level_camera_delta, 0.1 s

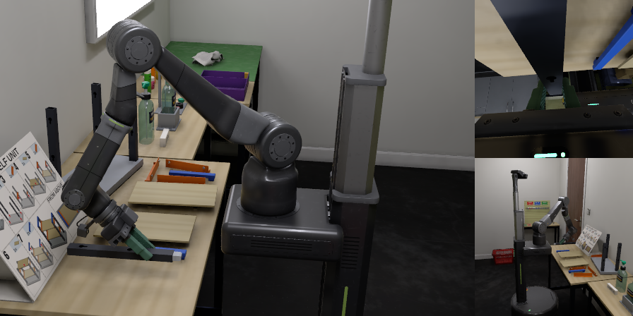R -191 811 1382, 71 70 -6, 9 0 100, 26. Base. Camera 1669, 1 37 93, 100 -3 0

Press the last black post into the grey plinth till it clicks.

R497497503497498502475
